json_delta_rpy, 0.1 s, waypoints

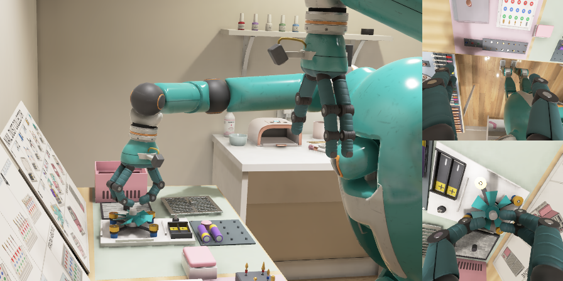R 589 -151 70, 11 3 -99, 91 41 11, 21, tips 0 -20 130, 12 18 131, -12 19 131. L 383 302 318, 0 0 -100, 0 -100 0, 126, tips 0 75 145, 12 -74 147, -12 -74 147. Base. Camera 746 1070 481, -25 -95 -21, -97 25 4

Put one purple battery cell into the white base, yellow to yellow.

{"right": {"position": {"x": 0.0, "y": 1.1, "z": 20.7}, "rotation": {"roll": -2.4, "pitch": 5.9, "yaw": -0.3}, "index": {"index_x": 0.0, "index_y": 0.1, "index_z": -0.1}, "middle": {"middle_x": 0.0, "middle_y": -0.2, "middle_z": -0.1}}, "left": {"position": {"x": 0.4, "y": -0.4, "z": 0.6}, "rotation": {"roll": 0.2, "pitch": 0.0, "yaw": 0.0}}}
